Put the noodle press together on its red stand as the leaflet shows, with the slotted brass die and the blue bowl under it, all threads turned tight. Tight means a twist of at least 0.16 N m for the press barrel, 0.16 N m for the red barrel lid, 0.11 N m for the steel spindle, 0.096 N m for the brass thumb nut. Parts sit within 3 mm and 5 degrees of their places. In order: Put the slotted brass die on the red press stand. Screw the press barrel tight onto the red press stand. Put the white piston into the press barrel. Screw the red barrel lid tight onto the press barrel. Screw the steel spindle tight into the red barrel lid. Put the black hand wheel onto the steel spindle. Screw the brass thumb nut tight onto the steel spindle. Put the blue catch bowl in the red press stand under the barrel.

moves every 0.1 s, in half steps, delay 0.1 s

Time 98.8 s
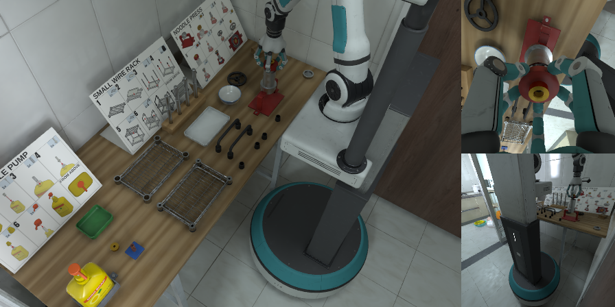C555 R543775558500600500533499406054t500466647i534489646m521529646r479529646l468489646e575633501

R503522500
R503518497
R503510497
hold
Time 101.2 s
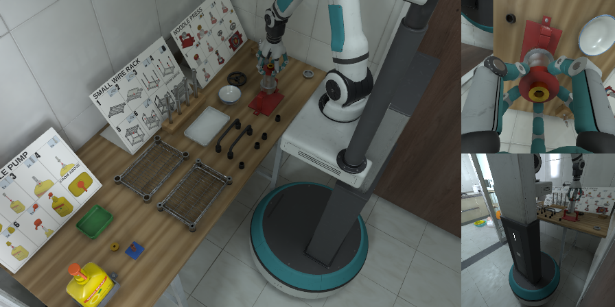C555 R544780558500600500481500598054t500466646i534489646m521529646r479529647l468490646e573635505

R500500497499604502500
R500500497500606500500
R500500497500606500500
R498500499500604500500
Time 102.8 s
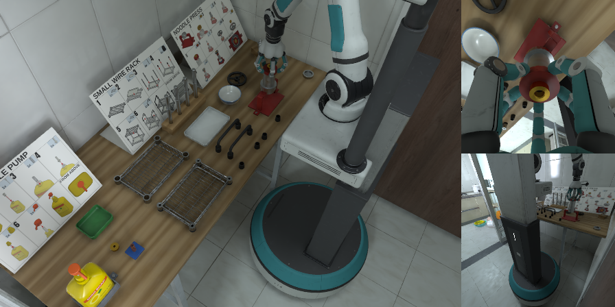C555 R543780559500600501562500422055t500466647i535489647m522530647r480529647l468490647e573635506

R501500498t500503499i495502499m496496499r503496499l505502499
Rt500499500i501500500m501500500r500501500l499500500
R503500497500496500500
R501500498500492500500t500499500m500501500r499500500
R501500498500486500500i501500500m500501500r499501500l499500500
R501500498499460502500t500498500i502499500m501502500r498502500l498499500
R501498498499432502500t500494500i504498500m503504500r497504500l495498500
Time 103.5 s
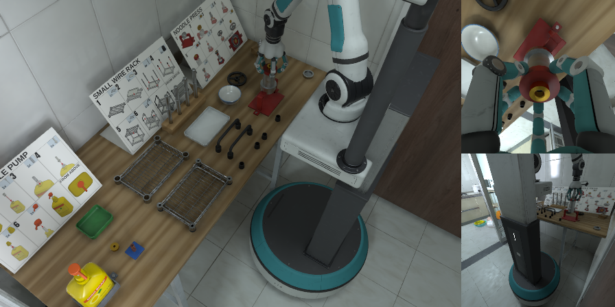C555 R543780559500600500567500425058t500464647i537489647m523532647r479530647l467489647e573635506

R503498500500412500500r498502500
R503498500500402500500t500497500i501499500m501501500
R501498498500398500500
R501498498500396500500m499498500
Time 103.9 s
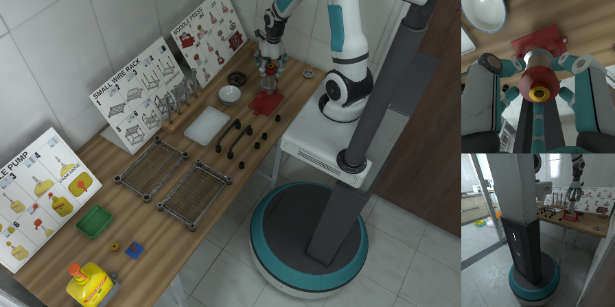C555 R543780558500600500597500478067t500459647i540487647m525535647r476533647l462488647e573636506

R503498500500396500500l499500500
R503498500500396500500
R503500500500396500500
R503500500500398500500
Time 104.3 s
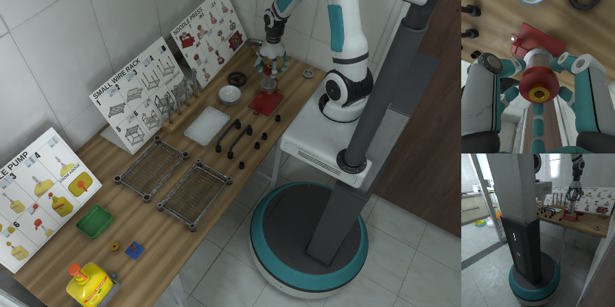C555 R543780558500600500585500553066t500459647i540487647m524533647r476533647l461488647e573635506

R503498500499398502500
R503498500499396502500
R503498500500396500500
R501498498500396500500
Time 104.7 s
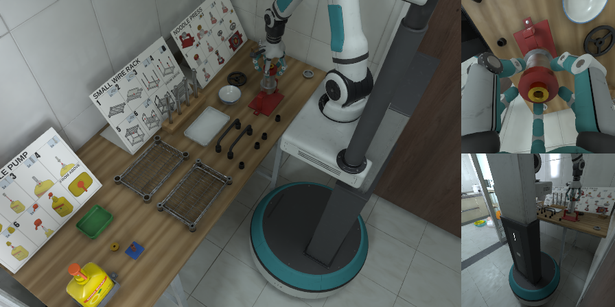C555 R543780559500600500523500597066t500459647i540487647m524533647r476533647l461488647e573635506

R501498498500396500500
R500500500500398500500
R501500498500398500500
R503498500500396500500
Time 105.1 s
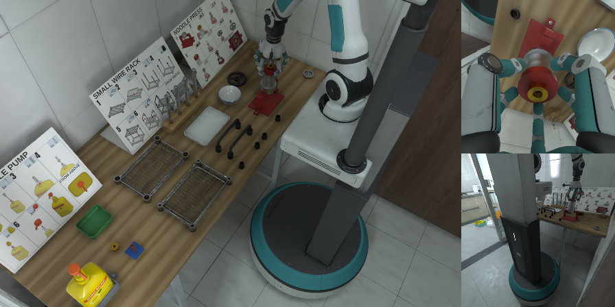C555 R543780559500600500448500585066t500459647i540487647m524533647r476533647l461488647e573636506

R503498500500396500500
R503498500500396500500
R501498498500396500500
R501498498500398500500
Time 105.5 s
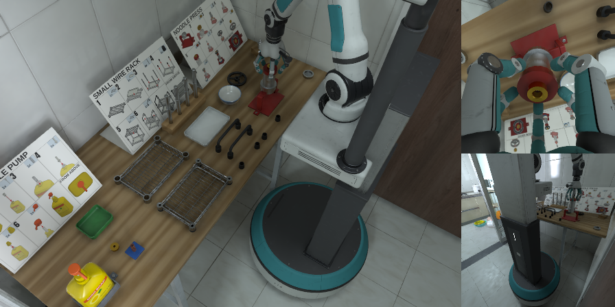C555 R543780559500600500403500523066t500459647i540487647m524533647r476533647l461488647e573635506

R501500498500398500500
R503500500500396500500
R503498500500396500500
R501498498500396500500
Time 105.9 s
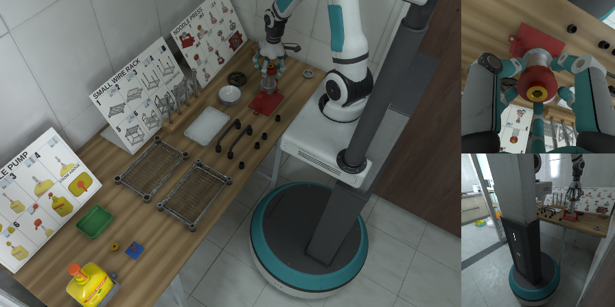C555 R543780558500600500415500448066t500459647i540487647m524533647r476533647l461488647e573636506

R501498498500396500500
R501498498500396500500
R503498500500398500500
R503500500499398502500
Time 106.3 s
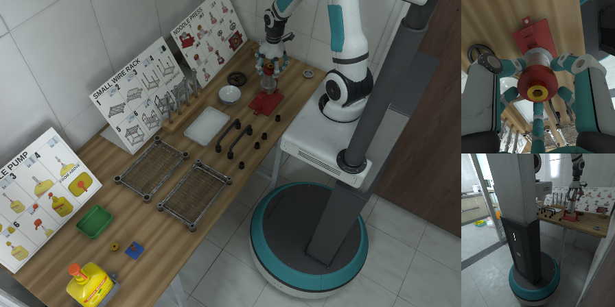C555 R543780558500600500476500403066t500459647i540487647m524533647r476533647l461488647e573635506

R503500500499416502500
R500498500502456501500
hold
R501498498500500500500
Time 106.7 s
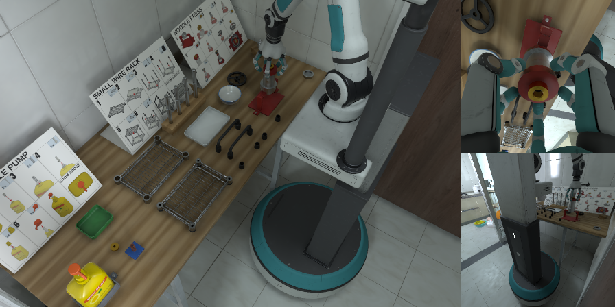C555 R543780559500600500533500406066t500459647i540487647m524533647r476533647l461488647e573635506

hold
hold
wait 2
R504498501
hold
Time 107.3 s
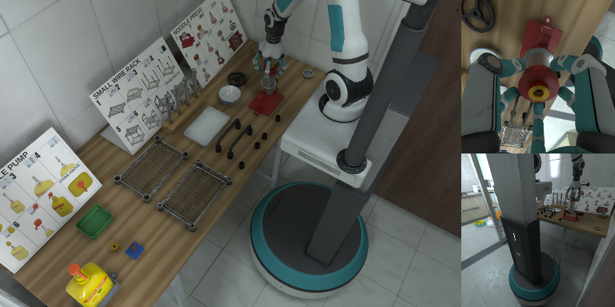C555 R543780559500600500533500406066t500459647i540487647m524533647r476533647l461488647e573635506

hold
hold
Rt500504500i496501500m498497500r502497500l503501500
Rt500506500i494502500m496496500r503495500l505501500
R503500500500502500500t500506500m496495500r503495500
